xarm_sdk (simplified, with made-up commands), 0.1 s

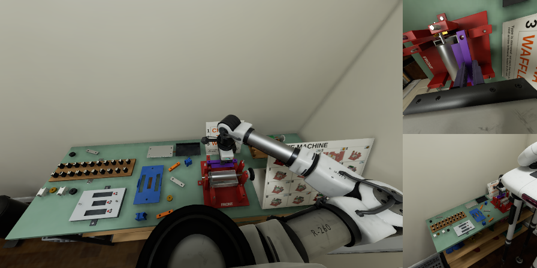R 578 -129 110, 0 0 -100, 100 -1 0, 13. Base. Camera 250 -6 656, 68 -5 -73, -8 -100 0
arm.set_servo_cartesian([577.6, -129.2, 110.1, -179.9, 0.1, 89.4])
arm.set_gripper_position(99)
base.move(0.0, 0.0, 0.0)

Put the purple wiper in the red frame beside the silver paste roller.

arm.set_servo_cartesian([577.0, -129.6, 90.1, -180.0, 0.0, 89.9])
arm.set_gripper_position(55)
base.move(-0.2, 0.1, 0.0)
